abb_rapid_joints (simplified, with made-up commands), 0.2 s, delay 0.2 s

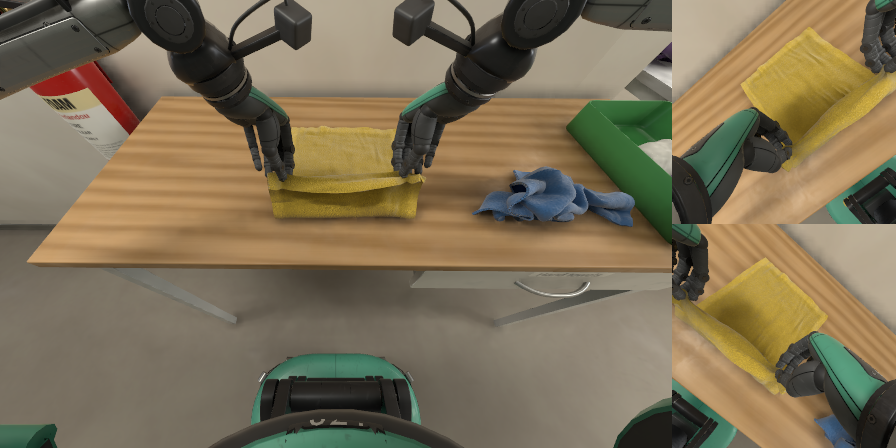R joints -48 126 71 119 97 -69 57, 460 -115 918, -36 10 -93, 92 18 -34, 0, tips 18 45 122, 22 59 125, 4 57 125, -13 52 122, -27 55 109. L joints 102 50 -77 117 85 -86 61, 459 89 913, -38 -10 -92, -92 17 36, 0, tips 15 -44 123, 21 -58 126, 3 -56 125, -12 -50 122, -28 -52 109. Torso joints 156. Base. Head 0 43. Camera 184 0 1181, 54 0 -84, 0 -100 0
T_ROB_R: MoveAbsJ [-47.6,125.6,70.7,119.1,97.3,-69.0,56.9], v10, fine, tool0;
T_ROB_R: g_MoveTo 0.0;
T_ROB_R: Set_thumb [17.7,45.3,121.7];
T_ROB_R: Set_index [21.7,59.5,125.4];
T_ROB_R: Set_middle [3.7,56.6,124.8];
T_ROB_R: Set_ring [-12.8,52.4,122.1];
T_ROB_R: Set_little [-27.2,54.7,109.4];
T_ROB_L: MoveAbsJ [101.9,49.9,-76.6,117.3,85.0,-85.8,61.2], v10, fine, tool0;
T_ROB_L: g_MoveTo 0.0;
T_ROB_L: Set_thumb [15.2,-44.0,122.6];
T_ROB_L: Set_index [20.6,-58.1,125.8];
T_ROB_L: Set_middle [3.1,-56.1,124.6];
T_ROB_L: Set_ring [-12.3,-50.2,121.6];
T_ROB_L: Set_little [-28.0,-52.4,109.4];
Set_torso [155.9];
Set_base [0.0,0.0,0.0];
Set_head [-0.1,43.0];

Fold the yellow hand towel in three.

T_ROB_R: MoveAbsJ [-51.1,132.5,66.9,107.3,104.1,-68.3,50.3], v300, fine, tool0;
T_ROB_R: Set_thumb [18.9,64.0,112.6];
T_ROB_R: Set_index [20.2,43.1,118.8];
T_ROB_R: Set_middle [4.3,49.7,121.4];
T_ROB_R: Set_ring [-12.8,52.3,122.1];
T_ROB_R: Set_little [-27.1,54.7,109.4];
T_ROB_L: MoveAbsJ [99.2,43.9,-78.6,103.8,87.7,-86.7,54.7], v300, fine, tool0;
T_ROB_L: Set_thumb [18.1,-65.9,111.7];
T_ROB_L: Set_index [19.9,-41.5,118.7];
T_ROB_L: Set_middle [4.7,-49.2,121.9];
T_ROB_L: Set_little [-28.0,-52.3,109.4];
Set_torso [156.7];
Set_base [-0.1,0.1,0.0];
